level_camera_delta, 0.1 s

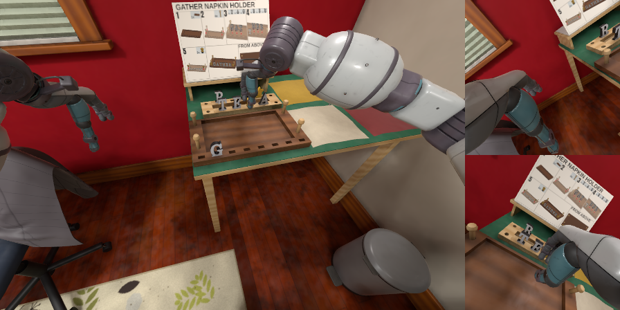R 61 335 578, -3 100 7, -22 -7 97, 27, tips 22 34 153, 30 82 154, 6 82 154. L -397 324 394, 0 100 0, 23 0 -97, 119, tips 22 14 152, 30 -130 154, 6 -130 154. Base. Camera 459, 0 75 67, 100 0 0

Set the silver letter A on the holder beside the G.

R521500534500499499499t500500500i500500500m500500500 L500500500 B500500500
